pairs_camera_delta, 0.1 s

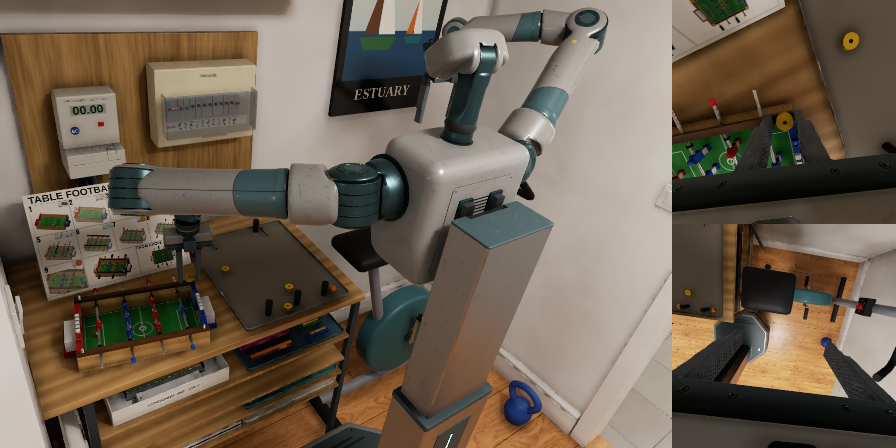R 311 -340 1597, -14 84 53, 81 -21 54, 128. L -432 156 1485, -13 84 53, 93 -9 37, 35. Base. Camera 1903, 14 -83 -53

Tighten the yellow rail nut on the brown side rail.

R: position x=+0 y=+0 z=+0 rotation rx=+0.1 ry=+0.0 rz=+0.1 | L: position x=+1 y=+0 z=-1 rotation rx=+0.8 ry=-5.0 rz=-3.2 | base forward=+0 left=+0 turn_left=+0.0
